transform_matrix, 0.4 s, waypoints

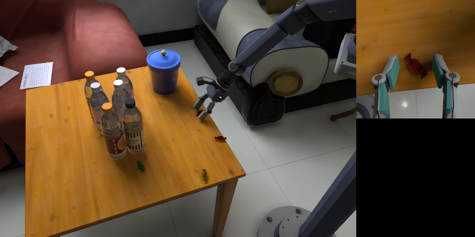R 557 -71 548, 41 38 -83, 68 -73 0, 51. Camera 251 716 1355, 32 -62 -71, -88 -47 1
matrix: 0.602 0.684 0.412 0.557 0.566 -0.729 0.385 -0.071 0.564 0.002 -0.826 0.548; gripper: 0.051

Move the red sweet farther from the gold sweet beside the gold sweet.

matrix: 0.601 0.684 0.413 0.557 0.567 -0.729 0.383 -0.071 0.564 0.004 -0.826 0.549; gripper: 0.016
